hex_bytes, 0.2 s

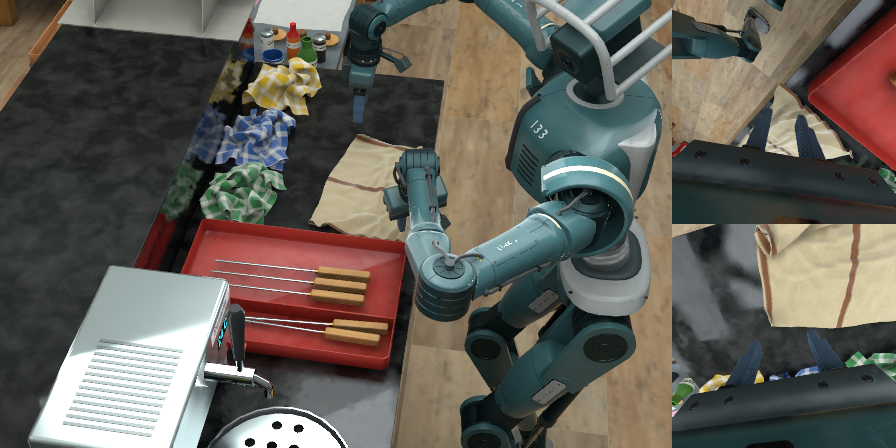R 66 1247 1753, -4 100 0, -15 0 -99, 63. L 162 1297 1442, 2 94 34, -96 11 -27, 33. Base. Camera 1359, 1 67 74, 100 -1 0

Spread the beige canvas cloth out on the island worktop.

8087F284F80A84B7FF7587BF7C77D37657FD6A8B36800800800
